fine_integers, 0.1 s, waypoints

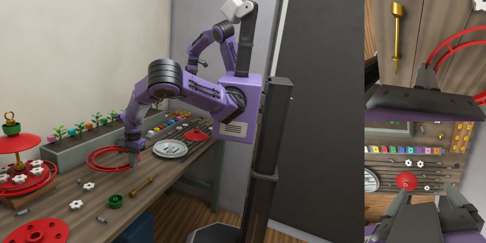R 379 -426 1099, 0 0 -100, 0 -100 0, 94. L 430 278 862, 0 -1 -100, 98 -18 0, 2. Base. Camera -5 1071 1381, 26 -91 -33, -95 -30 5
37912,-42595,109851,-31399,-4,-18,9400,42967,27810,86229,24100,20087,-114,246,0,0,0

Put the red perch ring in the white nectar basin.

37939,-42510,109879,-31412,-6,-8,9400,42967,27810,90229,25957,17672,-71,0,0,0,3
